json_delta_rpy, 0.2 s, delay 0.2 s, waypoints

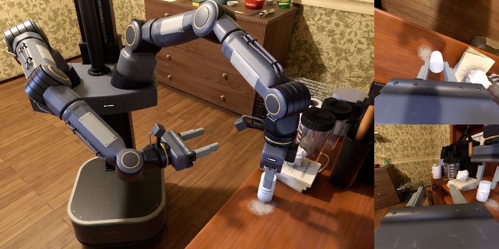R 461 372 99, -39 92 0, 92 39 0, 66. L 594 510 73, 0 1 -100, -86 50 0, 34. Camera 1076 261 591, -81 7 -58, 9 100 0

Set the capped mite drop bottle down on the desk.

{"right": {"position": {"x": -0.1, "y": -0.5, "z": -0.1}, "rotation": {"roll": 0.0, "pitch": 0.1, "yaw": -0.1}}, "left": {"position": {"x": -0.1, "y": 0.5, "z": -0.3}, "rotation": {"roll": -0.3, "pitch": -0.2, "yaw": -0.7}, "grip": 0.51}}
